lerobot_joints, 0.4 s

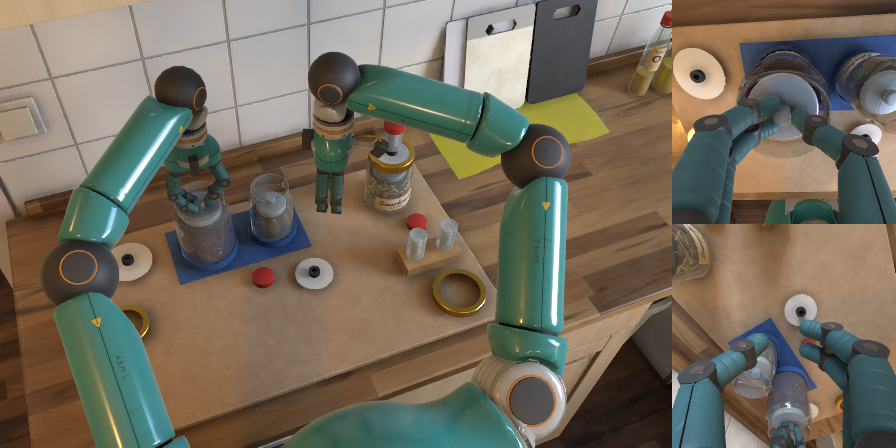R joints 155 61 -91 86 -56 102 87, 500 -122 198, 0 0 -100, -89 47 0, 28, tips 0 -23 145, 12 22 147, -12 22 147. L joints 144 42 -87 57 -68 103 -49, 607 78 149, 0 2 -100, -10 -99 -2, 9, tips 0 15 145, 12 -11 147, -12 -12 147. Torso joints 326. Base. Camera -185 160 1021, 59 -25 -77, -37 -93 2
{"right_j1.pos": 155.0, "right_j2.pos": 60.9, "right_j3.pos": -91.1, "right_j4.pos": 86.5, "right_j5.pos": -56.4, "right_j6.pos": 101.6, "right_j7.pos": 87.0, "right_grip.pos": 22, "right_thumb_x.pos": 0.0, "right_thumb_y.pos": -22.9, "right_thumb_z.pos": 145.3, "right_index_x.pos": 11.5, "right_index_y.pos": 21.9, "right_index_z.pos": 146.8, "right_middle_x.pos": -11.5, "right_middle_y.pos": 21.7, "right_middle_z.pos": 146.5, "left_j1.pos": 143.9, "left_j2.pos": 42.4, "left_j3.pos": -86.8, "left_j4.pos": 56.8, "left_j5.pos": -68.2, "left_j6.pos": 102.9, "left_j7.pos": -49.2, "left_grip.pos": 7, "left_thumb_x.pos": 0.0, "left_thumb_y.pos": 14.5, "left_thumb_z.pos": 145.4, "left_index_x.pos": 11.5, "left_index_y.pos": -11.5, "left_index_z.pos": 146.7, "left_middle_x.pos": -11.5, "left_middle_y.pos": -11.7, "left_middle_z.pos": 146.7, "t1.pos": 326.1, "forward.pos": 0.0, "left.pos": 0.0, "turn_left.pos": 0.0}

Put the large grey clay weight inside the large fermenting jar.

{"right_j1.pos": 155.0, "right_j2.pos": 60.9, "right_j3.pos": -91.1, "right_j4.pos": 86.5, "right_j5.pos": -56.4, "right_j6.pos": 101.5, "right_j7.pos": 87.0, "right_grip.pos": 22, "right_thumb_x.pos": 0.0, "right_thumb_y.pos": -23.0, "right_thumb_z.pos": 145.3, "right_index_x.pos": 11.5, "right_index_y.pos": 21.5, "right_index_z.pos": 146.1, "right_middle_x.pos": -11.5, "right_middle_y.pos": 21.8, "right_middle_z.pos": 146.5, "left_j1.pos": 143.9, "left_j2.pos": 42.4, "left_j3.pos": -86.8, "left_j4.pos": 56.8, "left_j5.pos": -68.2, "left_j6.pos": 102.9, "left_j7.pos": -49.2, "left_grip.pos": 11, "left_thumb_x.pos": 0.0, "left_thumb_y.pos": 16.8, "left_thumb_z.pos": 145.5, "left_index_x.pos": 11.5, "left_index_y.pos": -13.6, "left_index_z.pos": 146.9, "left_middle_x.pos": -11.5, "left_middle_y.pos": -13.8, "left_middle_z.pos": 146.8, "t1.pos": 326.1, "forward.pos": 0.0, "left.pos": 0.0, "turn_left.pos": 0.0}
